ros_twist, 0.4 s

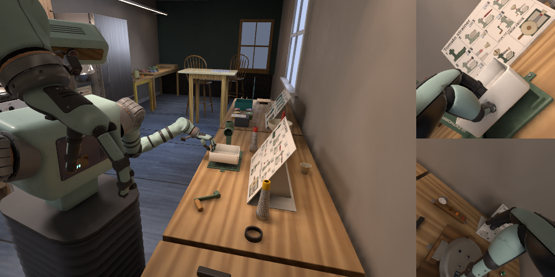R 462 -251 442, 0 0 -100, 100 0 0, 81, tips 13 -10 103, 18 89 104, 3 90 105. L 240 618 69, 39 8 -92, -90 -19 -40, 0, tips 13 -35 103, 19 -44 105, 5 -44 104. Base. Camera 695 -427 598, -38 84 -37, 91 42 2

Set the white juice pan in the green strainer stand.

right_twist: {linear: {x: 0.000, y: 0.000, z: 0.000}, angular: {x: 0.00, y: 0.00, z: 0.00}}
right_gripper: {position: 0.081}
right_thumb: {thumb_x: 0.000, thumb_y: 0.000, thumb_z: 0.000}
right_index: {index_x: 0.000, index_y: 0.000, index_z: 0.000}
right_middle: {middle_x: 0.000, middle_y: 0.000, middle_z: 0.000}
left_twist: {linear: {x: -0.003, y: 0.002, z: -0.013}, angular: {x: -0.10, y: 0.12, z: 0.02}}
left_gripper: {position: 0.000}
left_thumb: {thumb_x: 0.000, thumb_y: 0.000, thumb_z: 0.000}
left_index: {index_x: 0.000, index_y: 0.000, index_z: 0.000}
left_middle: {middle_x: 0.000, middle_y: 0.000, middle_z: 0.000}
cmd_vel: {linear: {x: 0.000, y: 0.000}, angular: {z: 0.000}}
